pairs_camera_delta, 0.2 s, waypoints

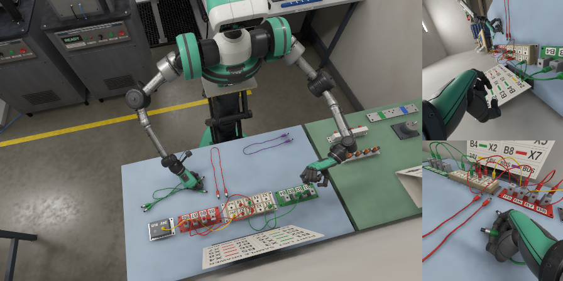R -57 218 1220, 48 23 85, 41 79 -45, 0, tips 19 36 105, 20 60 107, 6 43 65, -10 40 59, -21 40 53. L 425 194 938, -13 99 5, 98 14 -12, 15, tips 17 -26 106, 17 -68 108, 6 -43 74, -10 -40 66, -21 -39 59. Base. Camera 2021, -3 -47 -88

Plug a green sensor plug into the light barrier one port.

R: position x=+1 y=+0 z=+2 rotation rx=+0.2 ry=+0.0 rz=+0.0 grip=-1 thumb thumb_x=+1 thumb_y=+11 thumb_z=-5 index index_x=+1 index_y=-10 index_z=-5 middle middle_x=+0 middle_y=+1 middle_z=-2 ring ring_x=-1 ring_y=+1 ring_z=-2 little little_x=+0 little_y=+1 little_z=-2 | L: position x=+0 y=+0 z=+0 grip=-1 thumb thumb_x=+0 thumb_y=+1 thumb_z=+0 index index_x=+0 index_y=+0 index_z=+0 middle middle_x=+0 middle_y=+0 middle_z=+0 ring ring_x=+0 ring_y=+0 ring_z=+0 little little_x=+0 little_y=+0 little_z=-1 | base forward=+0 left=+0 turn_left=+0.0
